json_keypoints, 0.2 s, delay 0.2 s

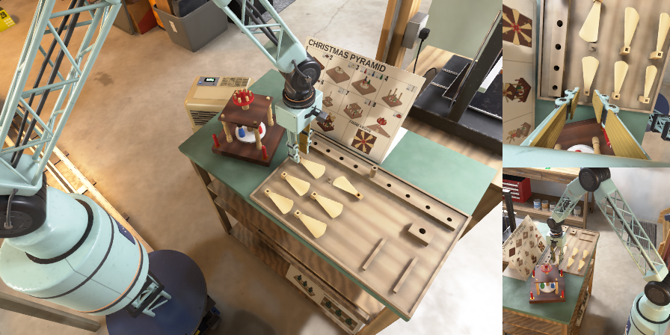R 710 -329 69, 0 0 -100, -100 2 0, 36. Base. Camera 194 -720 903, 36 47 -81, 66 -74 -13
{"arm": {"points": [710.8, -328.4, 188.5, 738.2, -329.3, 68.5, 682.6, -327.9, 68.6]}, "base": [0.0, 0.0, 0.000]}

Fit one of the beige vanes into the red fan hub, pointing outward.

{"arm": {"points": [710.4, -328.2, 169.4, 737.8, -329.1, 49.3, 682.2, -327.7, 49.5]}, "base": [0.0, 0.1, 0.000]}
